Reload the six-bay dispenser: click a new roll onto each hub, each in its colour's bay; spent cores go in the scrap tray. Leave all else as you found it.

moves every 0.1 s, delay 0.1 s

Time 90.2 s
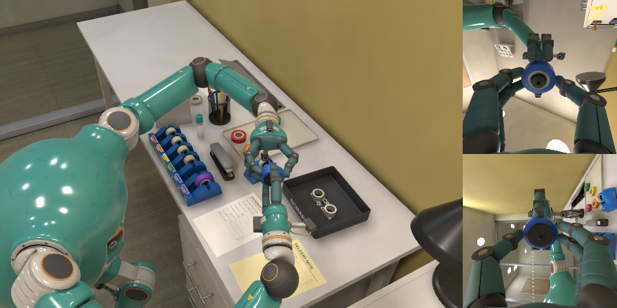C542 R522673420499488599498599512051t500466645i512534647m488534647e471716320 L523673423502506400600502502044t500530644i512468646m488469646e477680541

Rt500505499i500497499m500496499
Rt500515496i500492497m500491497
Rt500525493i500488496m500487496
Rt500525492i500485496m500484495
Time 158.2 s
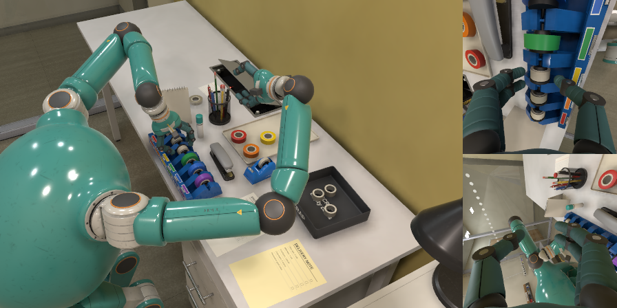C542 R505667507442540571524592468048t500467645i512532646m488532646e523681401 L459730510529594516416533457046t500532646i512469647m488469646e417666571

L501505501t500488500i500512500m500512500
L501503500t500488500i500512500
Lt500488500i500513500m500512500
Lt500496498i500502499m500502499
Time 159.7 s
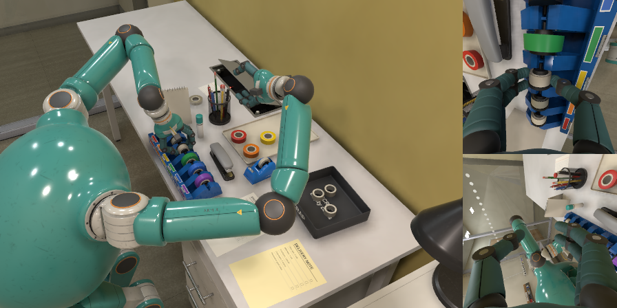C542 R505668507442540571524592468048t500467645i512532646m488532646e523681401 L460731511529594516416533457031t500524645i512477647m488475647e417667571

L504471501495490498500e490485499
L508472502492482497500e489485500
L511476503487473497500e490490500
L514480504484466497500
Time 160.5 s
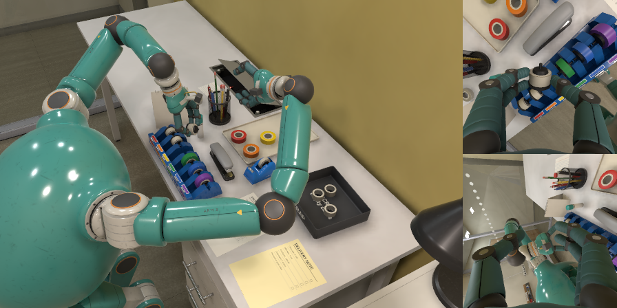C542 R505667507442540571524592468048t500467645i512532646m488532646e523681401 L470710513528596503474511404031t500524645i512477647m488475647e410660572

L514481504484463500500e497495499
L514481504484463501500e499493497
L514482504484464502500
L514481504483463503500
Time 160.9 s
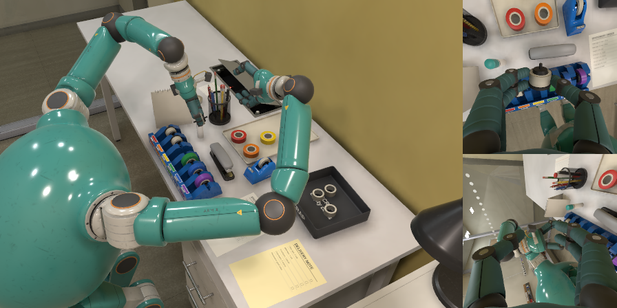C542 R505667507442540571524592468048t500467645i512532646m488532646e523681401 L476702514527596495529487405031t500524645i512477647m488475647e409657572

L515480504484463504500
L515480504484463505500
L514480503484464506500e501492496
L514480503484464506500
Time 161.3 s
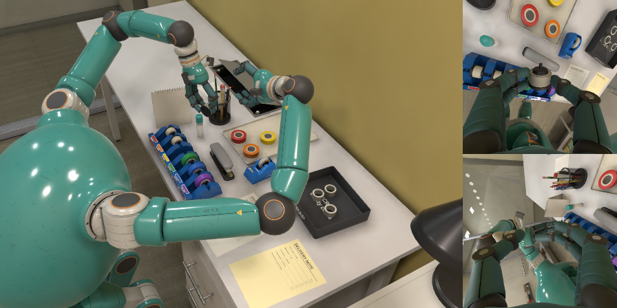C542 R505668506442540571524592468048t500467645i512532646m488532646e523681401 L482693516526595486575471441031t500524645i512477647m488475647e410656570

L514480504485463507500
L514480504484463508500
L514479504484464509500
L514479504485465510500
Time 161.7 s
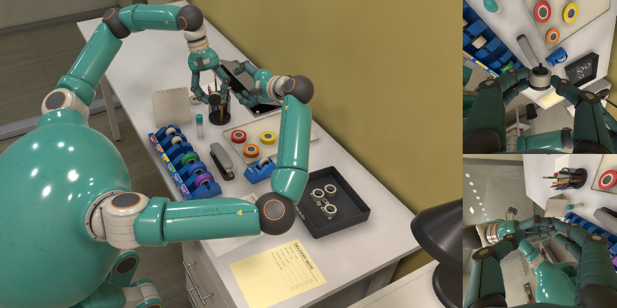C542 R505668507442540571524592468048t500467645i512532646m488532646e523681401 L488684517526594477596473498031t500524645i512477647m488475647e411652568

L514479504485465511500e506488490
L514479503485466511500
L514480499488471510500
L514484495492479507500
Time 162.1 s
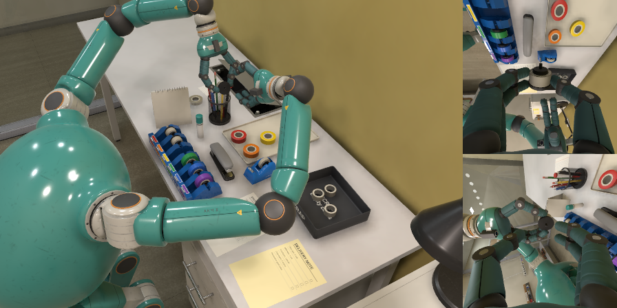C542 R505667507442540571524592468048t500467645i512532646m488532646e523682401 L495675518525592469586494550031t500524645i512477647m488475647e414648564

L512488492496489504500
L507493493
L503498496500499500500
L501499499
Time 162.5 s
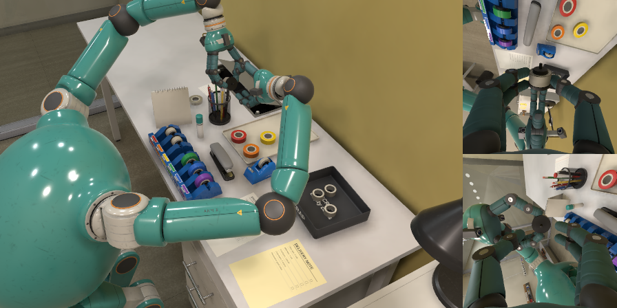C542 R505667506442540571524592468048t500467645i512532646m488532646e523681401 L499670515524592468578502563031t500524645i512477647m488475647e419645559

hold
L500500500
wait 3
R498502503500500501500
R496504505501500502500
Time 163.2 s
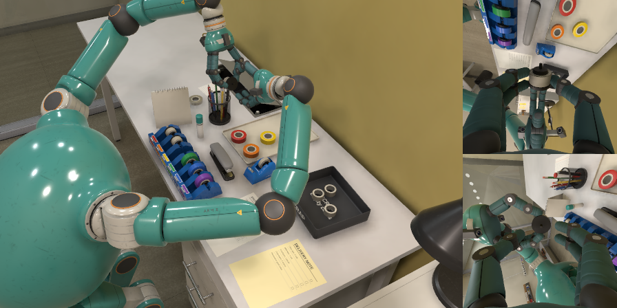C542 R505667507442540571524592468048t500467645i512532646m488532646e523681401 L499670515524592468578501563031t500524645i512477647m488475647e419645559

R493507509502500502500
R491508512503500502500
R490508513
R490506512t500503500i500496500m500496500
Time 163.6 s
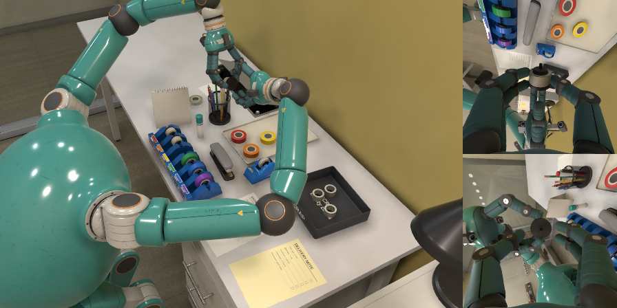C542 R502670510441536572521593471048t500467645i512532646m488532646e524684403 L499670515524592468578501563031t500524645i512477647m488475647e419645559

R492504509t500511500i500488500m500488500
R495503506
Rt500511500i500489500m500488500
R499500501t500505500i500499500m500499500
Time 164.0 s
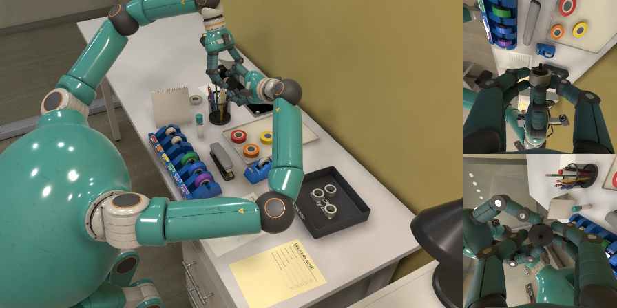C542 R499672514441536572521593471032t500475645i512524646m488524647e524685406 L499670515524592468578501563031t500524645i512477647m488475647e419645559

Rt500516494i500488496m500487496 L500500499499500500500
Rt500533482i500474488m500474488
Rt500542472i500464482m500463481
hold
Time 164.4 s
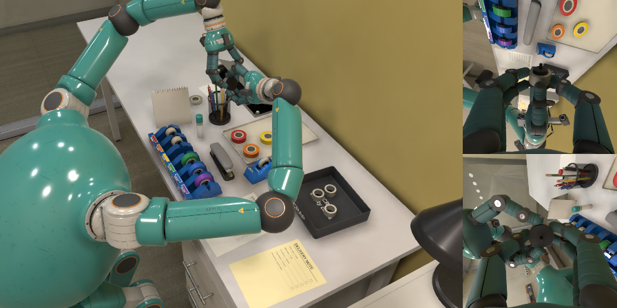C542 R499672514441536572521593471027t500478645i512522646m488522647e524685406 L499670515524591467578502563031t500524645i512477647m488475647e419645559

Rt500541474i500463482m500462481
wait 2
Lt500491498i500507499m500508498
Lt500501500i500501500m500501500
Lt500501500i500499500m500499500
Lt500502500i500497500m500497500
Lt500503500i500496500m500496500
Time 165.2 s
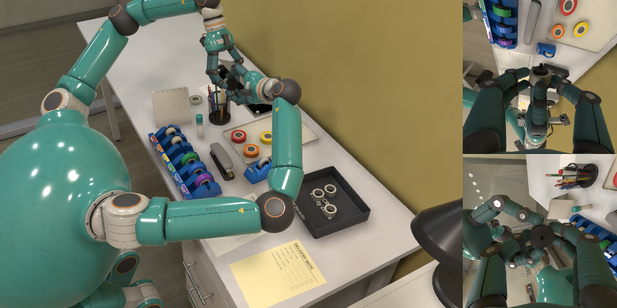C542 R499672515441536572521593471025t500480644i512522646m488522646e524685406 L499670515524591467578502563034t500526646i512475647m488474647e419645559

Lt500508500i500492500m500492500
Lm500494500
hold
hold
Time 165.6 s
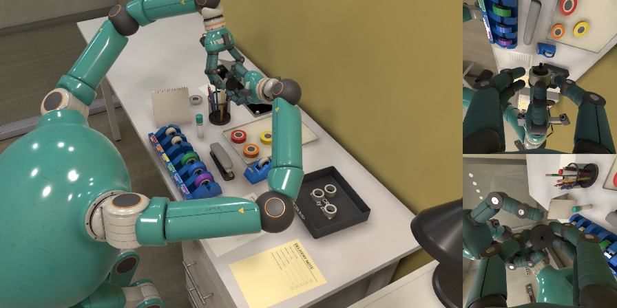C542 R499672515441536572521593471025t500480644i512522646m488522646e524685406 L499670515524591467578502563048t500533646i512468647m488468647e419645559

hold
R502499498 L500498501
R506497493 L498494503
R511500487498500499500 L496489506
R517506482495500497500 L493486512500499501500
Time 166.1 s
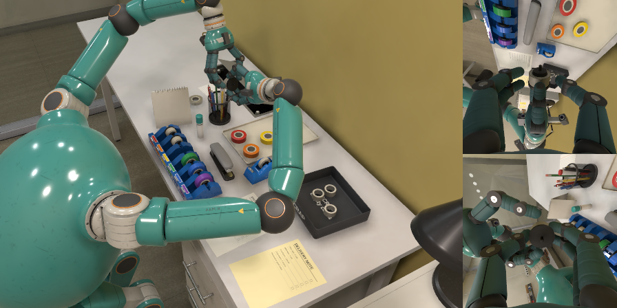C542 R500672513441536572521593471025t500480644i512522646m488522646e524685405 L499669516524591467578502563050t500534646i512467647m488467647e419645559

R522517480490501495500 L496493516501495503500t500505500i500495500m500496500
R523531481485502492500 L504510517501490505500
R524539482482502490500 L514527515502485507500t500504500
R526542481481502489500 L523540512503481509500
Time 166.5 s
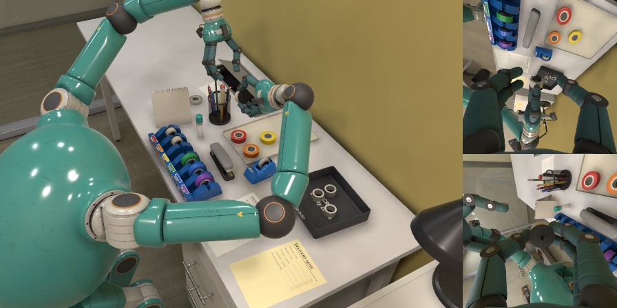C542 R509679505445550567527586458025t500480644i512522646m488522646e523683400 L498668522523593470572504569056t500537646i512464647m488465647e418644559

R528541479481503489500 L528546510503479510500
R529538477481504489500 L530547509503478509500
R530536476481504488500e499490498 L530547509504478508500
R532534474481504488500e499490499 L530547510504477508500
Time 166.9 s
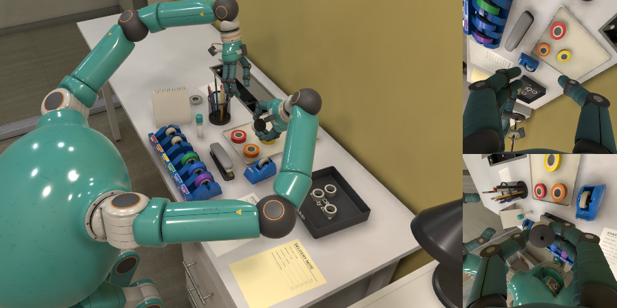C542 R521698495458575551537566435025t500480644i512522646m488522646e523681399 L509687527517596480547509588058t500539646i512463647m488463647e428649556

R533530472481504488500 L529546510504477507500
R535528470481504487500 L530547510505477506500
R535524469481504487500 L529546510505477506500
R537521467481505486500 L528546509505478505500
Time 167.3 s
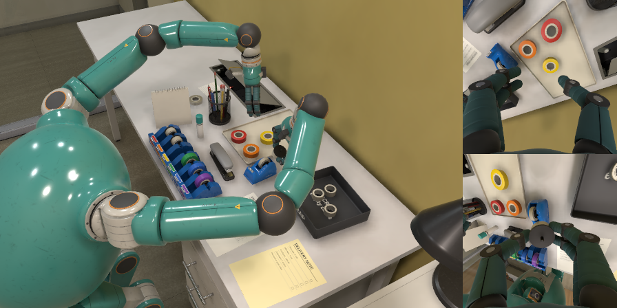C542 R536712483476593529543537417025t500480644i512522646m488522646e523678398 L522707532512599492513507599059t500539646i512462647m488463647e441657547

R534519470483505487500 L523540508505482503500
R529517474485504489500 L515534506504487502500
R520514482489502492500 L508523504502493501500
R511510491494501495500 L503513502
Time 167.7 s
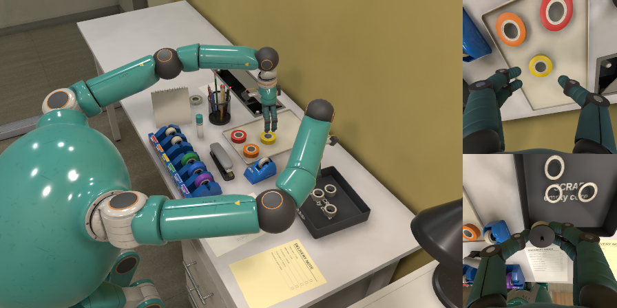C542 R552721469495600505540507409025t500480644i512522646m488522646e523676399 L531725535507600501486500599059t500539646i512462647m488463647e453670534

R504507496t500540475i500463481m500461480 L501505500
hold
hold
hold
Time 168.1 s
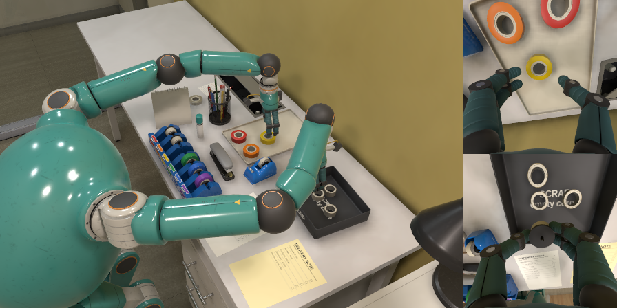C542 R555724466500600500540500408025t500480644i512522646m488522646e523677399 L532729536506600501484500599059t500539646i512462647m488463647e454672533

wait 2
R500505501499500499500 L500504500
R501512502 L500510499
R501521502499501500500 L500517499
R500526501499501500500 L500520499
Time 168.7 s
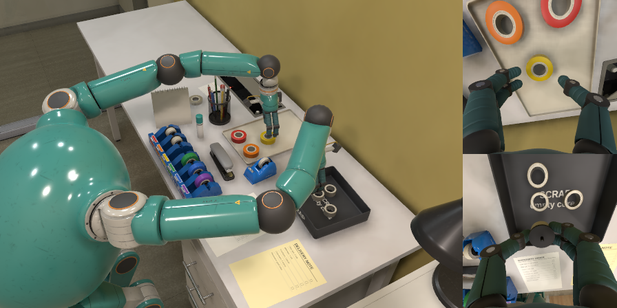C542 R555726467501600499540499408025t500480644i512522646m488522646e523678400 L532730535507600501484500599059t500539646i512462647m488463647e453673534

R500524500 L500519500
R500519500 L499515500
R499514500 L500508500
R499511501 Lt500496500i500504500m500504500
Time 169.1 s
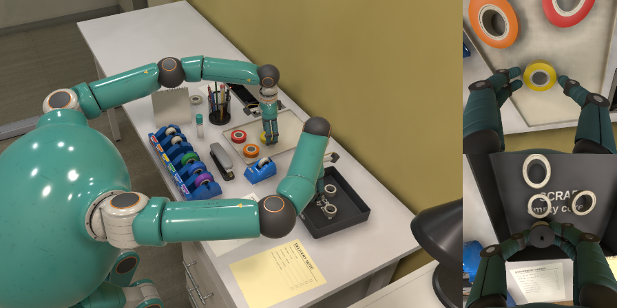C542 R555736467501600498539498408025t500480644i512522646m488522646e523682399 L532738535506600501484500599059t500539646i512462647m488463647e453676535

R500508500 L500500500t500488500i500512500m500512500
R501505500 L500499500t500488500i500512500m500513500
Lt500488500i500513500m500513500
R500501500 L500500500t500482494i500513496m500513496
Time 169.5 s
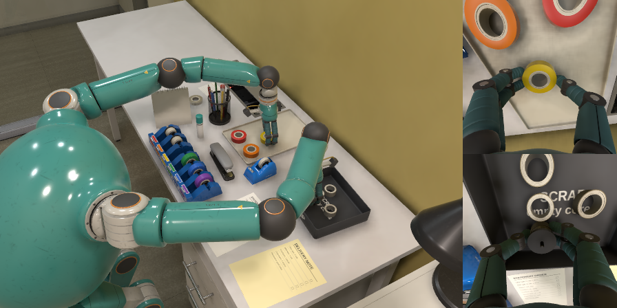C542 R555740467501600498539498408025t500479644i512521646m488522646e523684399 L532739535506600501484500599048t500533646i512468647m488469648e454677535

L500501500t500463484i500526490m500526490
Lt500451472i500537483m500537483
Lt500453474
Lt500453474i500540484m500540483
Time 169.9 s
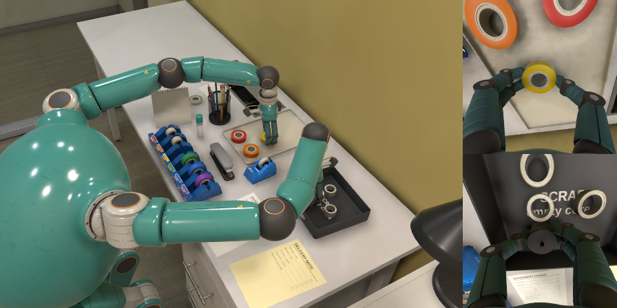C542 R555740467501600498539498408025t500479644i512522646m488522646e523684399 L532739535506600501484500599045t500531645i512469647m488469647e454677535

Lt500454474i500540483
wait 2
R500499500t500536480i500467485m500465483 Lt500458479i500536487m500536486
R500498500t500526488i500476491m500475490e500494501 Lt500463483i500531489m500532488
Rt500509497i500491498m500491498e500494501 Lt500469488i500527492m500527491
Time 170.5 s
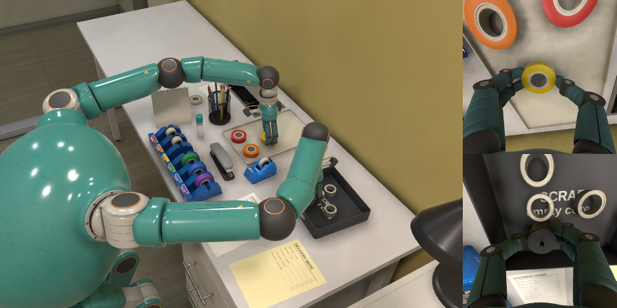C542 R555740467501600498539498408026t500479644i512522646m488522646e523684399 L532739535506600501484500599044t500530645i512469647m488469647e454677535

Rt500499500i500501500m500501500 Lt500474491i500522494m500522493
Rt500499500i500502500m500502500 Lt500477493i500519495m500520494
Rt500498500i500503500m500503500 Lt500479494i500518495m500518495
Rt500497500i500503500m500504500 Lt500480495i500517496
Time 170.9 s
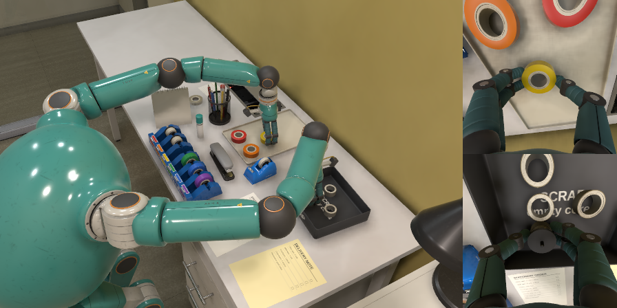C542 R555740467501600498539498408031t500476645i512524647m488525647e523682399 L532739535506600501484500599045t500531645i512468647m488469647e454677535

Rt500493501i500506500m500506500 Lt500481495m500517496
Rm500504500 Lt500481495i500516496m500516496
Lt500482495i500515496
Ri500501500 Lm500515496
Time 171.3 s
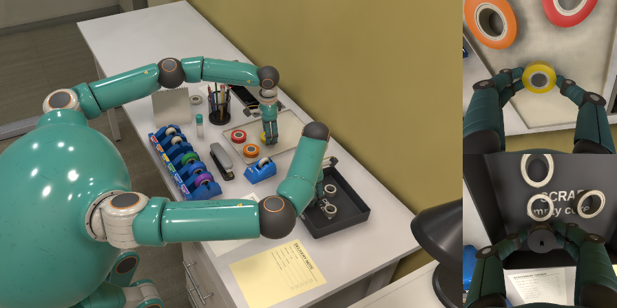C542 R555740467501600498539498408042t500470645i512529647m488530647e523682399 L532739535506600501484500599046t500532645i512468647m488469647e454677535

R500499500 Li500515497
R500494500
R500489500 Li500514497
R500488500 Lt500483496
R500489500
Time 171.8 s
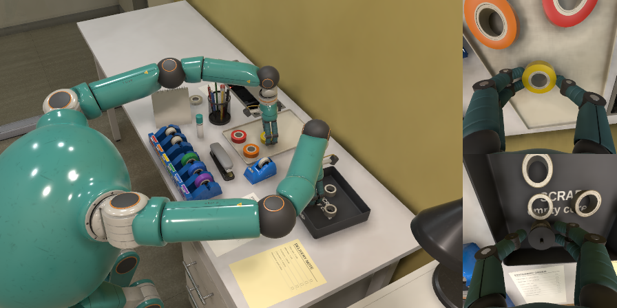C542 R555737467501600498539498408043t500469645i512530647m488530647e523681399 L532739535506600501484500599046t500532645i512468647m488469647e454677535

R500493500
hold
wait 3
Rt500508500i500492500m500491500
R500500499t500505500i500495500m500494500
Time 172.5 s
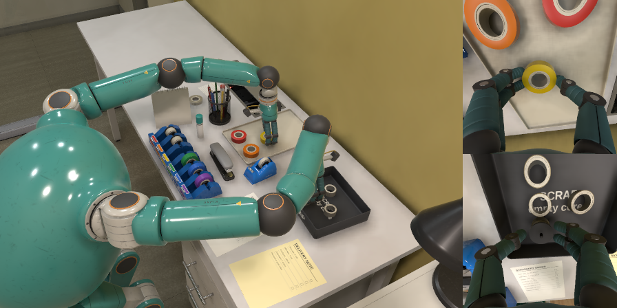C542 R555734467501600498539498408043t500469645i512530647m488530647e523680400 L532739535506600501484500599046t500532646i512469647m488469647e454677535

Rt500505500i500495500m500494500
Rt500501500i500495500m500499500
Ri500495500
Rt500504499i500498499m500496499
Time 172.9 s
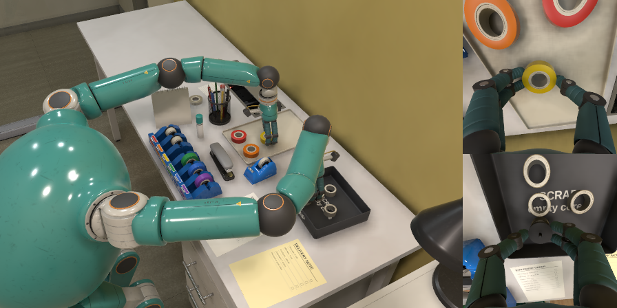C542 R555734467501600498539498408034t500474646i512524647m488525647e523680399 L532739535506600501484500599046t500532646i512469647m488469647e454677535

Rt500508498i500497499m500494498
hold
Ri500495499m500494499
hold
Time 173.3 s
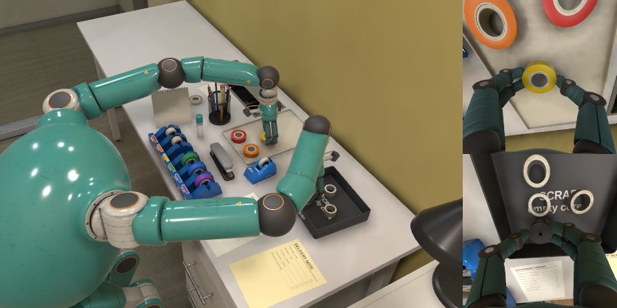C542 R555734467501600498539498408032t500475646i512524647m488524647e523680399 L532739535506600501484500599046t500532646i512469647m488469647e454677535

hold
R500497500t500507498m500494498 L500494500
R500492500 L499487500
R499483501501500500500t500508498 L498477499498502498500
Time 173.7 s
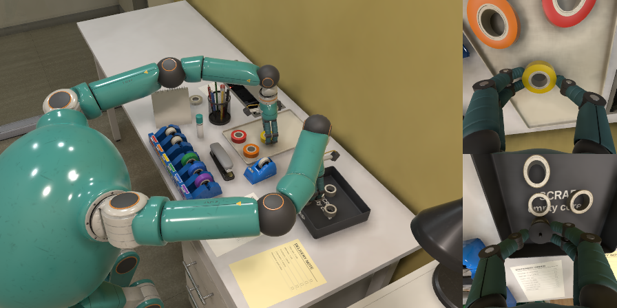C542 R555733467501600498539498408032t500475646i512524647m488524647e523680399 L532737535506600501484500599046t500532646i512469647m488469647e453676535

R496476503502499501500 L495470497495505495500
R489476510506499504500m500493499 L489469495491510490500e474473536
R481479519510498508500i500494498m500493498 L484470493487514486500
R471485528515497512500 L480469492484516482500
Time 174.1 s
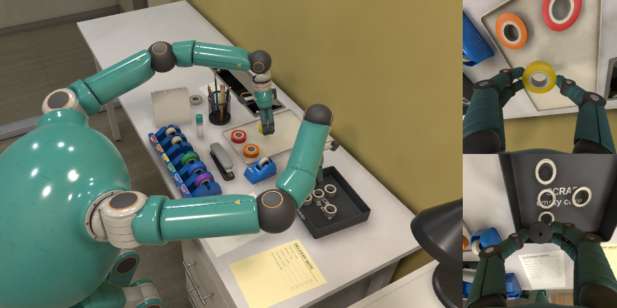C542 R552724470496600505540506409032t500475646i512524647m488524647e523677399 L529725533516598490495511599046t500532646i512469647m488469647e447668544

R465490534519497514500t500508497 L478468492483518480500
R463489535521497515500t500509497m500493498 L475466494484518478500
R463485535522496516500 L473464495485517476500
R463481534523496516500i500494498 L470461497486516474500
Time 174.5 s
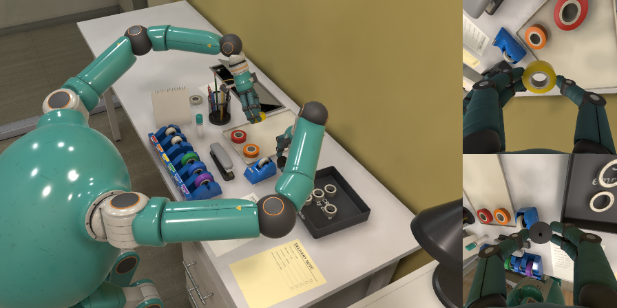C542 R536718485475592532540539417032t500475645i512524646m488524647e523680398 L519711529539584461528530591046t500532646i512469647m488469647e426665565

R465478532523497515500 L469461500487515474500
R467474529523497515500 L467460503488513473500
R470472526523497515500e500515496 L465461506489512472500
R472469523524497515500 L462461509489510472500
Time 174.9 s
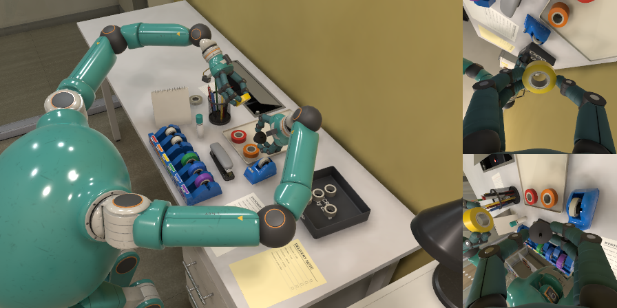C542 R520707499454568557530573439032t500475645i512524646m488524647e523687397 L506693529556555438558528577046t500532646i512469647m488469647e403672578

R474467520524498514500 L461462511490509472500
R478466516524498514500 L462465512491507473500
R481465513524499514500 L465469511492506475500
R484465509524499514500 L478478503494504481500
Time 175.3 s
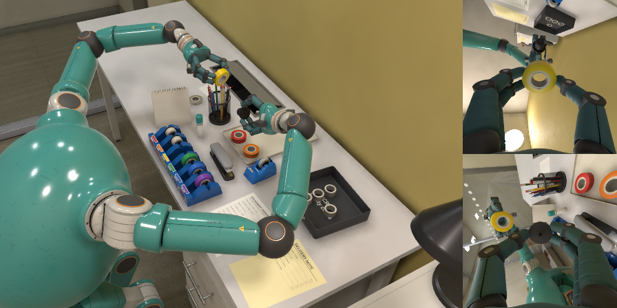C542 R509691508441532574513594470032t500475645i512524646m488524647e523695396 L489676534563520425574511566046t500532646i512469647m488469647e380679583

R487465505524499514500 L493487493496503488500
R489470504520500512500 L507496483498502494500
R490476505515500509500 L516501479
R492485506510500505500 L514502483
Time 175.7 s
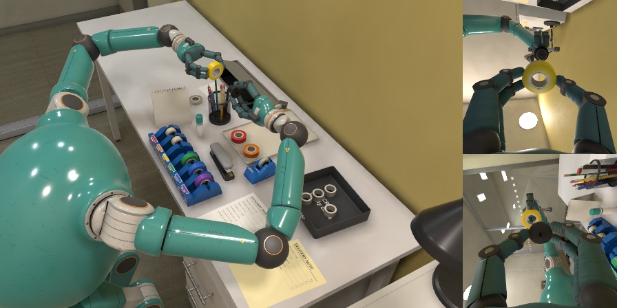C542 R503676510438496578495600501032t500475645i512524646m488524647e522708397 L488671530563506422578502563046t500532646i512469647m488469647e376682583

R494494506e499506505 L509502489e509499500
R496499504501500501500e500501502
L501500499
hold
